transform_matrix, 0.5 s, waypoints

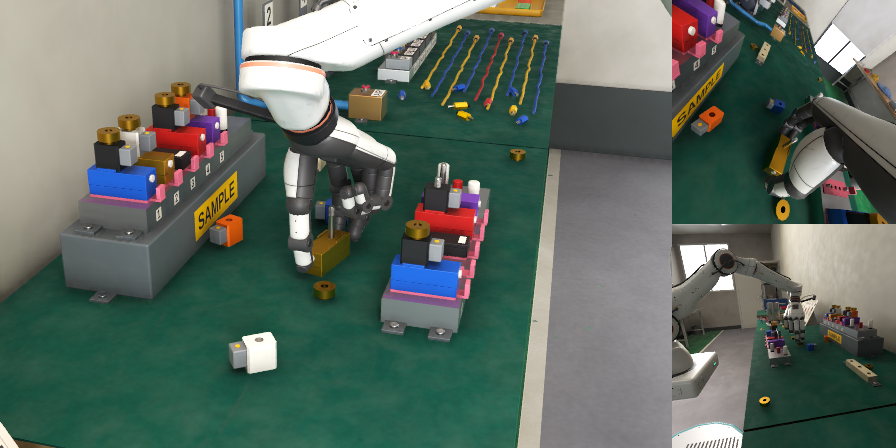R 632 185 34, 0 0 -100, -23 -97 0, 86, tips 21 13 177, 33 120 178, 9 120 178, -14 57 94, -30 55 85. Base. Camera 350 1157 517, 24 -88 -41, -96 -27 2
matrix: 0.974 -0.227 0.001 0.632 -0.227 -0.974 0.001 0.185 0.000 -0.001 -1.000 0.034; gripper: 0.086; thumb: 0.021 0.013 0.177; index: 0.033 0.120 0.178; middle: 0.009 0.120 0.178; ring: -0.014 0.057 0.094; little: -0.030 0.055 0.085
base: 0.000 0.000 0.000

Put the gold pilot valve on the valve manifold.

gripper: 0.072; thumb: 0.021 0.017 0.177; index: 0.033 0.111 0.178; middle: 0.010 0.116 0.178
